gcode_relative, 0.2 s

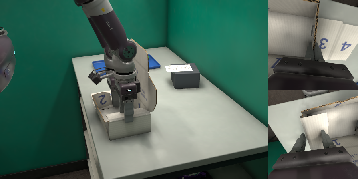R 479 -99 80, -1 0 -100, -2 100 0, 54. L 484 105 17, -1 0 -100, 0 100 0, 7. Base. Camera 291 -958 585, 22 88 -43, 96 -26 -4

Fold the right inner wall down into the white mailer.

T1 G91 G1 X-0.5 Y-0.1 Z-13.4 A0.1 B0.0 C-0.1 S40.2
T2 G91 G1 X0.0 Y0.0 Z0.0 A0.0 B0.0 C0.0 S5.0
